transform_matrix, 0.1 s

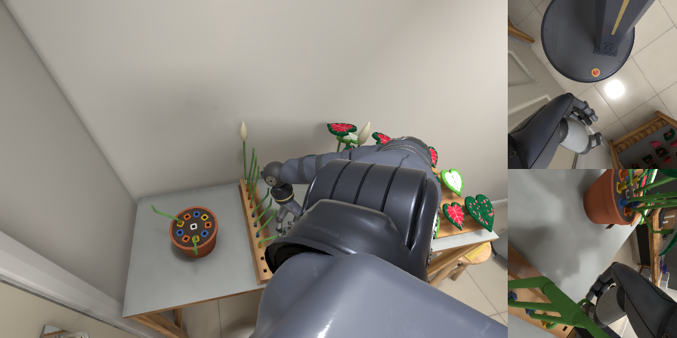R 209 -421 910, -12 61 -79, -67 -63 -39, 0, tips 13 25 123, 19 42 116, 5 35 96, -9 33 67, -20 34 63. L -96 308 594, -61 52 -59, -40 44 80, 21, tips 15 -29 124, 21 -64 125, 4 -65 125, -12 -65 122, -28 -67 109. Base. Head -56 49. Camera 94 -65 1636, 37 -55 -75, -83 -56 0
right matrix: 0.734 -0.669 -0.117 0.209 -0.481 -0.633 0.607 -0.421 -0.480 -0.389 -0.786 0.910; gripper: 0.000; thumb: 0.013 0.025 0.123; index: 0.019 0.042 0.116; middle: 0.005 0.035 0.096; ring: -0.009 0.033 0.067; little: -0.020 0.034 0.063
left matrix: -0.680 -0.402 -0.613 -0.096 -0.730 0.440 0.522 0.308 0.060 0.803 -0.593 0.594; gripper: 0.021; thumb: 0.015 -0.029 0.124; index: 0.021 -0.064 0.125; middle: 0.004 -0.065 0.125; ring: -0.012 -0.065 0.122; little: -0.028 -0.067 0.109
base: 0.000 0.000 0.000
head: -0.978 0.849

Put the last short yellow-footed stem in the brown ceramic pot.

right matrix: 0.734 -0.669 -0.117 0.208 -0.480 -0.632 0.608 -0.421 -0.481 -0.390 -0.785 0.933; thumb: 0.014 0.032 0.122; index: 0.019 0.040 0.116; middle: 0.005 0.034 0.096; ring: -0.010 0.033 0.067; little: -0.019 0.034 0.063
left matrix: -0.680 -0.402 -0.613 -0.096 -0.730 0.441 0.522 0.308 0.060 0.803 -0.593 0.594; thumb: 0.015 -0.029 0.125; middle: 0.004 -0.065 0.126
